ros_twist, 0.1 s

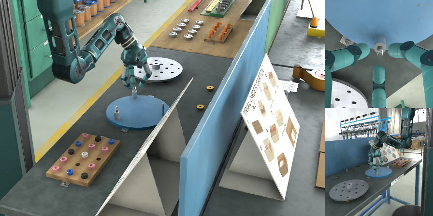R 319 220 76, 2 1 -100, -95 30 -1, 30, tips 0 -23 152, 20 11 152, -20 12 152. Base. Camera 270 -1448 940, 8 86 -50, 100 -8 1

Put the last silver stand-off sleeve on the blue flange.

twist: {linear: {x: 0.161, y: -0.049, z: 0.094}, angular: {x: -0.11, y: -0.15, z: 0.26}}
gripper: {position: 0.035}
thumb: {thumb_x: 0.000, thumb_y: 0.000, thumb_z: 0.000}
index: {index_x: 0.000, index_y: 0.000, index_z: 0.000}
middle: {middle_x: 0.000, middle_y: 0.000, middle_z: 0.000}
cmd_vel: {linear: {x: 0.000, y: 0.000}, angular: {z: 0.00}}
